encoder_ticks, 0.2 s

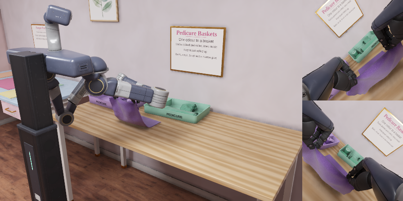R joints 40 73 -93 116 26 -75 71, 498 -76 195, 23 4 -97, 96 16 24, 0, tips 17 42 123, 26 46 124, 2 49 127, -12 46 122, -28 49 110. L joints -12 20 -6 117 -5 -86 6, 500 87 195, 24 -4 -97, -96 17 -24, 0, tips 13 -36 125, 18 -51 126, 4 -51 125, -13 -47 121, -28 -49 109. Torso joints 607. Base. Camera -721 -1155 751, 75 58 -32, 61 -79 -2
2504,2874,988,3369,2341,1191,2851,0,17,42,123,26,46,124,2,49,127,-12,46,122,-28,49,110,1913,2273,1979,3377,1995,1070,2120,0,13,-36,125,18,-51,126,4,-51,125,-13,-47,121,-28,-49,109,607,0,0,2048

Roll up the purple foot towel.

2518,2846,944,3399,2301,1180,2877,1,18,60,115,20,36,119,4,40,122,-12,47,122,-28,50,109,1907,2210,1973,3404,1982,1093,2130,0,18,-62,114,19,-36,120,5,-45,122,-13,-47,121,-27,-49,109,607,0,0,2048
